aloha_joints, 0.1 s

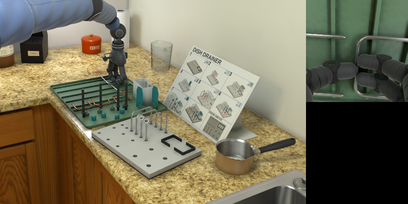R joints 88 -11 -132 31 -64 34 73, 1008 81 13, 0 0 -100, 38 92 0, 0, tips 0 -12 158, 15 10 160, -15 10 159. Torso joints 846. Base. Camera -488 -1189 839, 74 52 -43, 59 -81 4
[1.540, -0.198, -2.305, 0.536, -1.108, 0.585, 1.280, 0.00, 0.000, -0.012, 0.158, 0.015, 0.010, 0.160, -0.015, 0.010, 0.159, 0.846, 0.000, 0.000, 0.000]

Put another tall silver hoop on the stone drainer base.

[1.540, -0.198, -2.304, 0.537, -1.108, 0.584, 1.280, 0.00, 0.000, -0.009, 0.157, 0.015, 0.008, 0.159, -0.015, 0.008, 0.159, 0.846, 0.000, 0.000, 0.000]
